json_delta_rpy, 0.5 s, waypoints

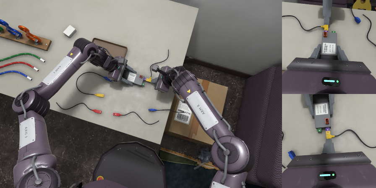R 568 117 21, -5 47 -88, 99 12 0, 0. L 540 224 18, 8 -70 -71, -99 -11 0, 51. Camera 302 63 943, 19 9 -98, 43 -90 0

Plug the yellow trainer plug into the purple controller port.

{"right": {"position": {"x": -2.2, "y": 5.4, "z": -0.8}, "rotation": {"roll": 0.8, "pitch": 0.3, "yaw": 0.5}}, "left": {"position": {"x": -0.7, "y": -4.8, "z": -1.7}, "rotation": {"roll": -0.3, "pitch": -0.2, "yaw": -0.8}, "grip": 0.39}}
